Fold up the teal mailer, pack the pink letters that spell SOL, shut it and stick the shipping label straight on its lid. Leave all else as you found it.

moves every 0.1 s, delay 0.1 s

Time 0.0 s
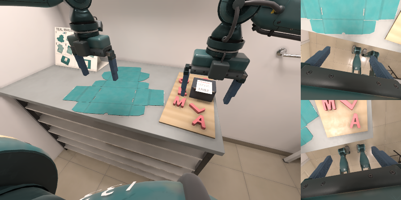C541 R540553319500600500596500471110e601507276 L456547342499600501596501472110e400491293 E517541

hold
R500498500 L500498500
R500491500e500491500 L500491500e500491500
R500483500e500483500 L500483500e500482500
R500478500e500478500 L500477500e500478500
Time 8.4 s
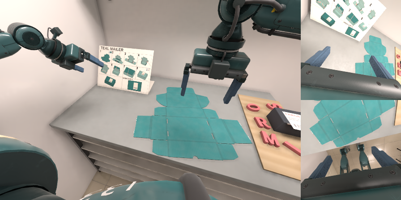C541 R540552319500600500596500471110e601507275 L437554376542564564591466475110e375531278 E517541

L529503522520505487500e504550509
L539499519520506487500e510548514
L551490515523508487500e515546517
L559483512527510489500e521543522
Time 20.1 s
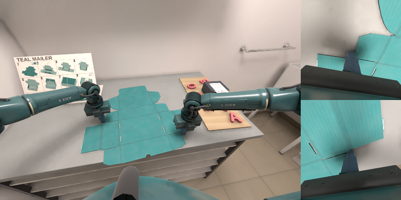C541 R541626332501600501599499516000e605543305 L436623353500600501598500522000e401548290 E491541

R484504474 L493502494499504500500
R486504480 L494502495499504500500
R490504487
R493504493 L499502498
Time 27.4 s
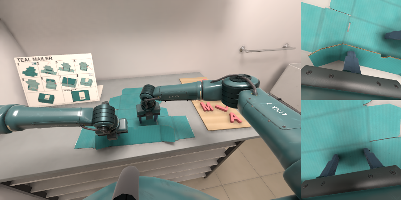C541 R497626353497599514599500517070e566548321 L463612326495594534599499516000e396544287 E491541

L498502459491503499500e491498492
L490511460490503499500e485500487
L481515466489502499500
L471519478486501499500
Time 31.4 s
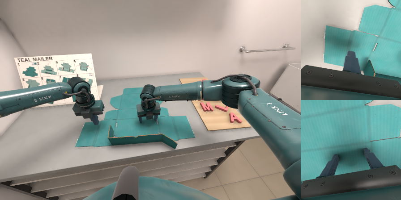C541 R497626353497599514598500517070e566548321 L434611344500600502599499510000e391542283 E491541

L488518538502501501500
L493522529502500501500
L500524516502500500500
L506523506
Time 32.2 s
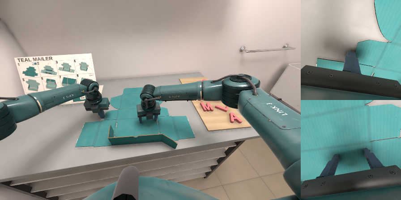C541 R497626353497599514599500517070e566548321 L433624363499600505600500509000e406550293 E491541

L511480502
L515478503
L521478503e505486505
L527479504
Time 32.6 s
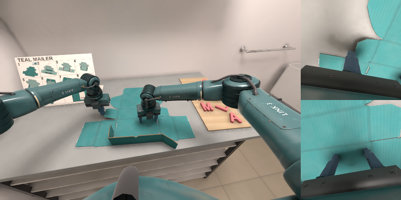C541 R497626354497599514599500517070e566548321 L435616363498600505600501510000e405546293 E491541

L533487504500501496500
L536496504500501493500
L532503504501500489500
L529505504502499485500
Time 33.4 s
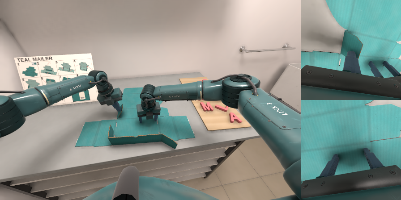C541 R497626353497599514599500517070e566548321 L460613365531595508595469509000e410552294 E491541

L514524501501500492500
L508521501
L504513501
hold
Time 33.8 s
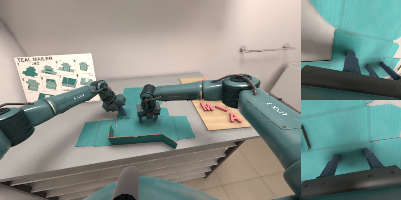C541 R497626354497599514599500517070e566548321 L465621366540591509591459508000e411557294 E491541

hold
R507495500498500500460
R515480504496501499460
R526479514497503500460
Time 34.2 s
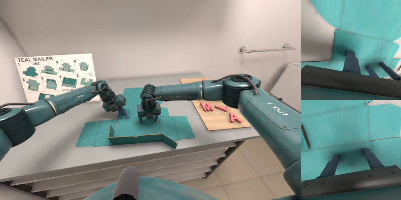C541 R499625353498599513599500517069e567547321 L465621366540591509591459508000e412557294 E491541

R537491519497503500460
R542498521497502500460
R543499522497502500460
R543499521498502500467e521495494
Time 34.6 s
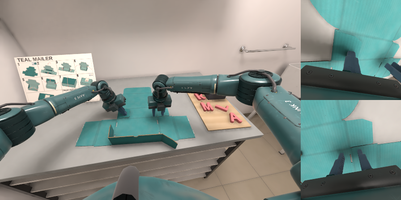C541 R513619360498600509599500513033e577544319 L465621366540591509591459508000e411557294 E491541

R541501521498503499500
R531508517498502499500
R520516512498501500500
R507520507499501500500
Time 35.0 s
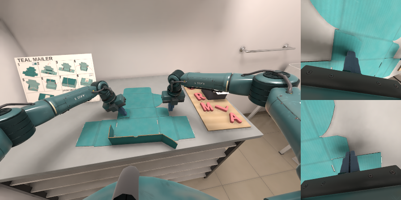C541 R530620369499600506600500510000e584544317 L465621366540591509591459508000e411557294 E491541

R496519503
R489514500
R487504500
R489494500
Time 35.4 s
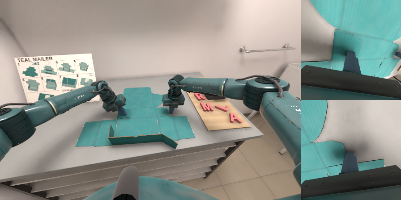C541 R530627370500600505600500509000e581547317 L465621366540591509591459508000e412557294 E491541

R489486500
R486480499
R484478499
R478478498
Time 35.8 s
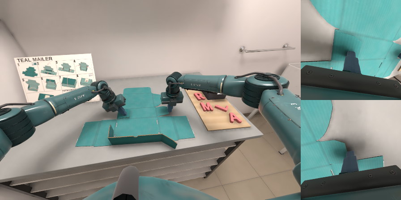C541 R528622370501600505600498508000e580545318 L465621366540591509591459509000e411557294 E491541

R471479498
R465487497499499504500
R463496497499499507500
R467504498499500511500
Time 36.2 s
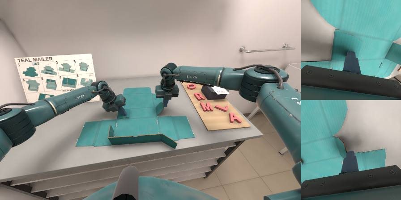C541 R519612369499600505600501509000e576541320 L465621366540591510591459508000e411557294 E491541

R472506499499500516500
R474510499498500518500
R476513499498500518500
R478519499499500517500
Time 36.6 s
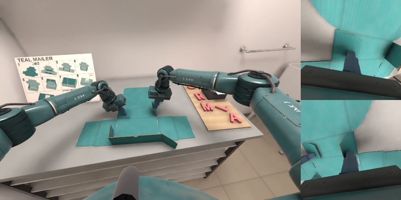C541 R506614368478598503597522509000e574546319 L465621366540591509591459508000e411557294 E491541

R481523500499500514500
R487524500499500508500
R492521500
R496513500
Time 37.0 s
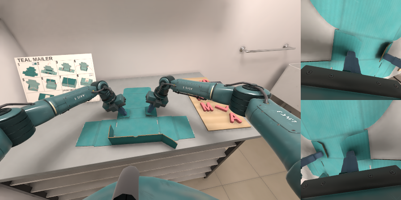C541 R498623367459591501591541508000e574555318 L465621366540591509591459508000e411557294 E491541

R498505500 L502506500
R502492501500500498500 L499493500499501501500
R506478501500500497500 L494479499499501503500
R511471501501500492500 L489470499500500508500
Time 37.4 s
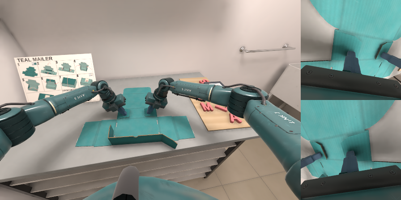C541 R498622367460592501592539508000e575553317 L464619365539592508591460508000e410554293 E491541

R514474500501500488500 L486473499500500512500
R517478501501500486500 L483478500499500514500
R520480502501500485500 L480480499498500515500
R523480502501500485500e497475503 L478480498498500515500
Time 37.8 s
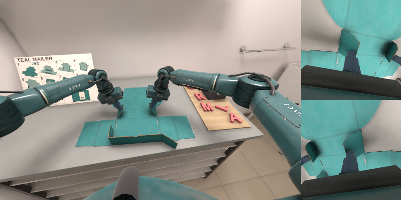C541 R504610367477597503597522509000e574543319 L458607364521597508597478509000e410544295 E491541

R523483502501500486500e499479501 L477482498499500513500
R515490501501500491500 L485490499499500508500
L494497500
L500500500500500501500
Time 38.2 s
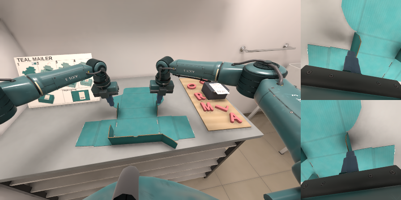C541 R512604368493600505599506509000e574538320 L450601364506600506599493509000e409540296 E491541

hold
hold
hold
R500500500
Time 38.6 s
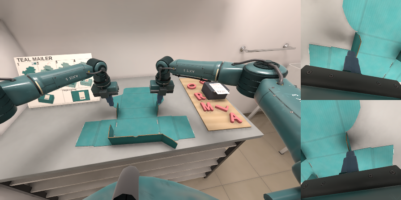C541 R512604368494600505599506509000e574538320 L450601364505600506599494509000e409539296 E491541

hold
R500500499
hold
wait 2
R498500506499500499535 L517500487500500501540
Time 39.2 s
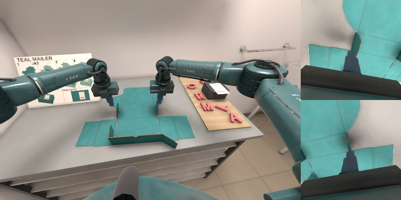C541 R512604368494600505599506509000e574538320 L450601364505600506599494509000e410539296 E491541

R496500512499500497500 L535501474500500502540
R495500513499500496500 L540507470501500502540
R496502513500500496500 L537514470501500502540
R498511508 L532525471500500503540
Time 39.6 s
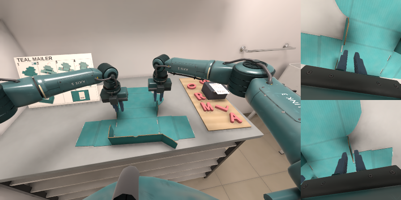C541 R510605373499600503600501509029e566538321 L466605351502600507600497509027e411540296 E491541

R500520503500500499500 L527533474500500502540
R500524501 L519536481500500501540
R499522500500500500475 L510532489500501501540
R499514500 L503522495e505506501
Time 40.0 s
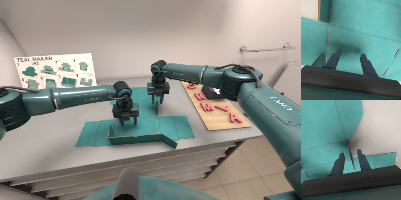C541 R510613374500600503600500509035e563542321 L474618343500600507600500509059e414545297 E491541

R499505500 L501512499e502502500
R499500500 L500506500
R498500500 L500507500
R498500500 L500507500
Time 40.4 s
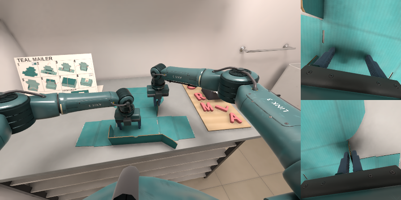C541 R509615374500600503600500509010e562544321 L475623343500600507600500508085e416548298 E491541

R498500500 L500508500
R499500501500500500490
hold
R500501501 L500508500
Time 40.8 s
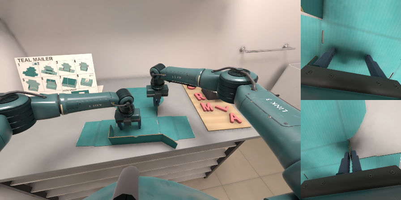C541 R509615374500600503600500509003e562544321 L475624343500600507600499508085e416548298 E491541

hold
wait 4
R499502501
hold
hold
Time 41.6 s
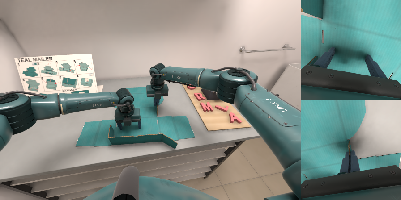C541 R509615374500600503600500509002e562544322 L475624343500600507600499508085e416548298 E491541

R500500499501500501507
R500498497502500501500
R500495492503500501500
R501493486505500500500
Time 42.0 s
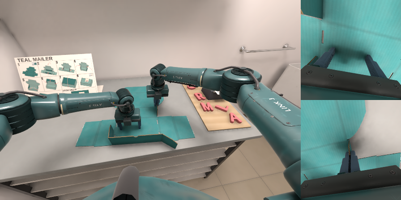C541 R509614373499600507600500509003e564543321 L475624343500600507600499508085e416548298 E491541

R501492480506500501500
R501493475506500501500
R501497473507499501500
R500501471507499501500
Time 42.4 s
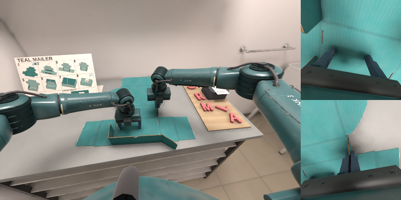C541 R510611366499598520600499507003e573539320 L475624343500600507600499508084e416548298 E491541

R501506471507499501500
R501511472506499501500 L498508501
R501517474506499501500
R501520476506499501500
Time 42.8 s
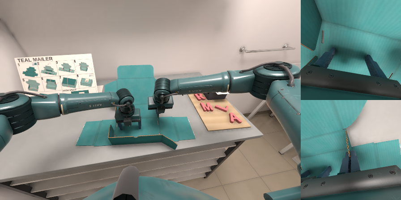C541 R511611355498594534600500508003e581538318 L475624343500600507600499508084e416548298 E491541

R501523480504499501500
R500524484501499500500
R500524489499499500500
R500522494
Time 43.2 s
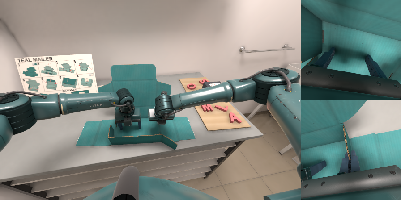C541 R511618348497591542600500508003e583541318 L475624343500600507600499508084e416548298 E491541

R500515498
hold
hold
R499506502499499500490 L498487501
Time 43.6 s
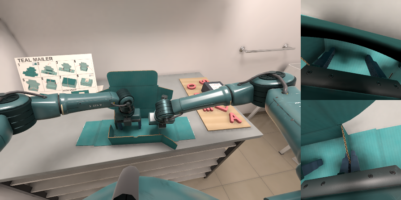C541 R511621346496591541600500508003e583544317 L475624343500600507600499508084e416548298 E491541

L497466500498499500460
L493451498498500500460
R501506500 L486451493498500500460
L473461493498500500460
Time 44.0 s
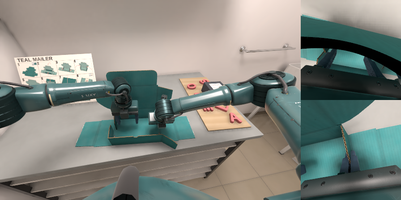C541 R511621346496591541600500509002e583543317 L473608341500600505600500508071e413541298 E491541

L460476494497501500460
L450489495497501500460
L446499496497500500460
L446507497498500500460
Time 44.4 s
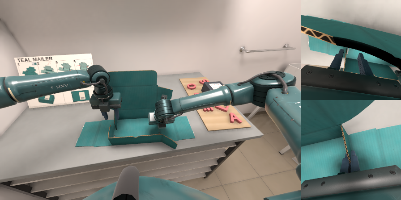C541 R511621346496591541600500508002e583543317 L451599338500600501600500507030e396535287 E491541

L447512498
L449517498499500500500
L450522498
R501507500 L450524498
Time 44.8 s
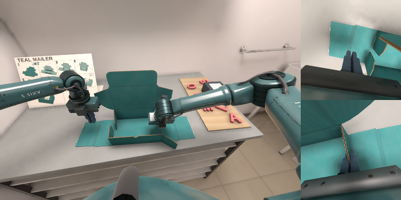C541 R511621346496591541600500508002e583543317 L431604337501600500600499507000e387537279 E491541

L452524498e485505481
L457526499
L465527500
L482527500
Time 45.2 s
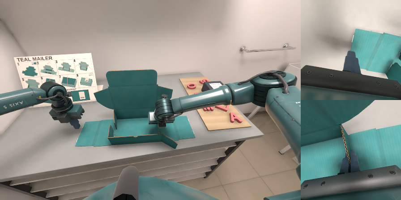C541 R511621346496591541600500508002e583543317 L409616336501600500600499507000e380541270 E491541

L499525500
L512517501
L515507502
L512495502
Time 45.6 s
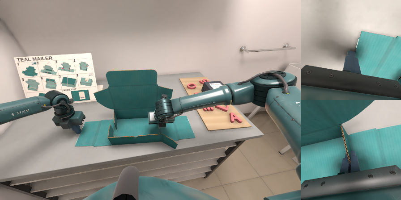C541 R511621346496591541600500508002e583543317 L411624336499600500600501508000e382545272 E491541

L511487502
L511482502
L513481502
L516479503
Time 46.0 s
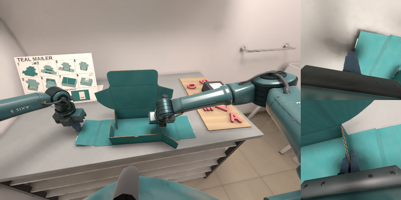C541 R512621347497591542600500508002e584543317 L413618337499600500600501508000e381543272 E491541

L521477503
L526478503
R499508499 L530482503
L533488504
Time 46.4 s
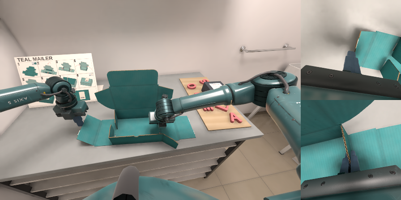C541 R512621347497591542600500508002e584543317 L419608337499600500600501508000e382539274 E491541

L531493504
L520499503
hold
L501503501
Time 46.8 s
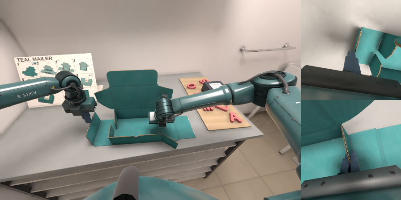C541 R511621347496591542600500508002e583543317 L429604338500600500600500507000e385537278 E491541

hold
L498503501
L483504498e492496491
L467506495500500498500
